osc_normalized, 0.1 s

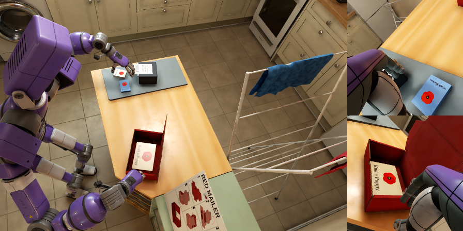R 477 -162 918, -2 10 -99, 52 85 7, 31, tips 15 24 124, 21 70 125, 4 70 125, -12 71 122. L 289 450 900, 2 -4 -100, -100 4 -2, 96, tips 15 11 123, 21 -105 124, 4 -105 125, -13 -106 122. Base. Camera 580 -431 1986, 3 51 -86, 99 12 11

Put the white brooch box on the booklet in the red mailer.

[0.000, 0.000, 0.000, 0.000, 0.000, 0.000, 0.35, 0.000, 0.000, 0.000, 0.000, 0.000, 0.000, 0.000, 0.000, 0.000, 0.000, 0.000, 0.000, -0.060, 0.099, -0.039, 0.000, 0.000, 0.000, -1.00, 0.000, 0.000, 0.000, 0.000, 0.000, 0.000, 0.000, 0.000, 0.000, 0.000, 0.000, 0.000, 0.000, 0.000, 0.000]
